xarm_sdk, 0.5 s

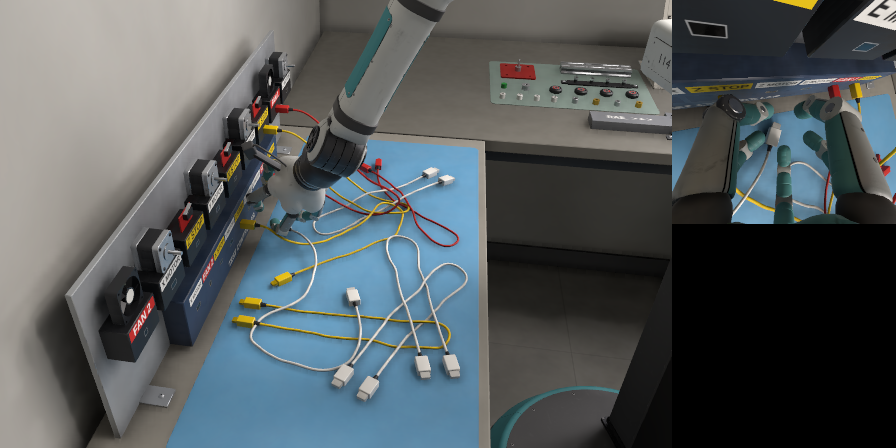R 704 -224 56, 35 -57 -74, -93 -30 -21, 49, tips 0 -32 147, 31 -10 147, 19 26 147, -19 26 147, -31 -10 147. Camera 723 708 688, -10 -80 -59, -99 14 -1
arm.set_servo_cartesian([704.5, -224.4, 56.3, -164.5, -39.6, -82.4])
arm.set_gripper_position(264)
arm.move_thumb(0.0, -32.5, 146.7)
arm.move_index(30.6, -9.9, 146.8)
arm.move_middle(19.0, 26.4, 146.7)
arm.move_ring(-19.2, 26.4, 146.6)
arm.move_little(-30.7, -10.0, 146.6)

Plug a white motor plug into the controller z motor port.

arm.set_servo_cartesian([702.6, -226.0, 51.2, -165.0, -38.3, -77.9])
arm.move_thumb(0.0, -32.6, 146.7)
arm.move_index(30.5, -10.2, 146.8)
arm.move_middle(19.3, 26.7, 146.8)
arm.move_ring(-18.6, 26.6, 146.7)
arm.move_little(-30.5, -9.8, 146.6)
